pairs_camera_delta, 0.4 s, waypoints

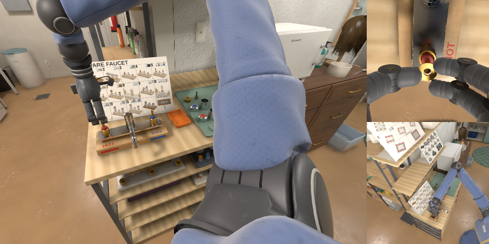R -325 -12 640, 0 79 61, 39 56 -73, 10, tips 0 -19 159, 15 15 160, -15 12 160. Base. Head -56 37. Camera 520, 0 -79 -61

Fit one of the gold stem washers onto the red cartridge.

position x=+0 y=+7 z=+6 grip=-4 thumb thumb_x=+0 thumb_y=+3 thumb_z=-2 index index_x=+0 index_y=-3 index_z=-1 middle middle_x=+0 middle_y=-1 middle_z=-1 | base forward=+0 left=+0 turn_left=+0.0
